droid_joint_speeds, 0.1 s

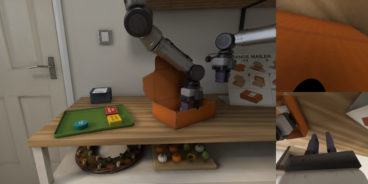R joints 4 24 -43 98 21 -84 14, 332 -161 154, 0 1 -100, 48 -88 -1, 24. L joints 29 4 -96 57 35 -55 104, 301 -11 25, 0 0 -100, 48 -88 0, 63. Torso joints 758. Base. Camera -381 241 288, 97 0 -25, -1 -100 -3

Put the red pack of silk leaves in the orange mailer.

[-0.01, 0.01, 0.00, 0.01, 0.00, 0.00, 0.00, 0.74, 0.12, 0.29, 0.08, 0.88, -0.09, -0.54, 0.25, 0.33, 0.000, 0.000, 0.000, 0.00]
